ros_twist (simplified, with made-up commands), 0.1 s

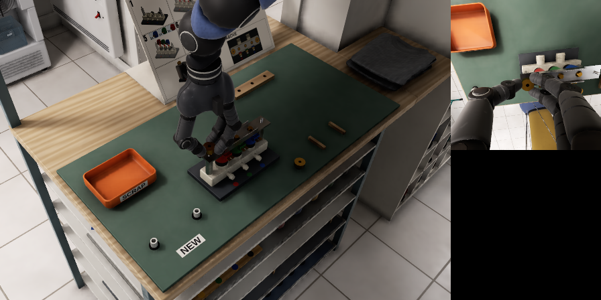R 732 64 133, -1 -4 -100, -26 -96 5, 11, tips 0 -18 176, 15 16 177, -15 16 178. Base. Camera 298 534 785, 44 -54 -72, -75 -66 4

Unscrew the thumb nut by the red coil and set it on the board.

twist: {linear: {x: -0.004, y: 0.003, z: 0.003}, angular: {x: 0.00, y: 0.00, z: 0.00}}
gripper: {position: 0.000}
thumb: {thumb_x: 0.000, thumb_y: 0.000, thumb_z: 0.000}
index: {index_x: 0.000, index_y: 0.000, index_z: 0.000}
middle: {middle_x: 0.000, middle_y: 0.000, middle_z: 0.000}
cmd_vel: {linear: {x: 0.000, y: 0.000}, angular: {z: 0.00}}
